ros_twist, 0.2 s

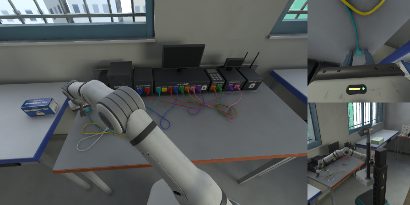R 368 703 17, 22 26 -94, -76 65 0, 34. Base. Head 17 46. Camera 1 174 603, 66 21 -72, 30 -95 0

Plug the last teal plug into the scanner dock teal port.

twist: {linear: {x: 0.001, y: 0.001, z: -0.007}, angular: {x: 0.00, y: 0.00, z: 0.00}}
gripper: {position: 0.034}
cmd_vel: {linear: {x: 0.000, y: 0.000}, angular: {z: 0.00}}
head: {pan: 0.00, tilt: 0.00}
